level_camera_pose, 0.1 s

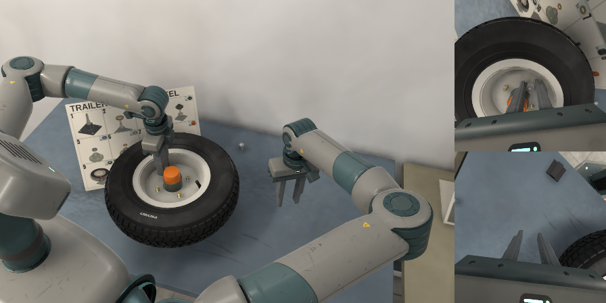R 181 929 702, 0 100 -1, -98 0 -22, 39. L -193 929 824, 0 100 0, 23 0 97, 25. Base. Camera 1086, 0 72 69, 100 -1 0
R545732425500600499402500478039 L452732456500600500523500597025 B500500500

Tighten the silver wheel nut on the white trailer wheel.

L452732456500600499507501600000
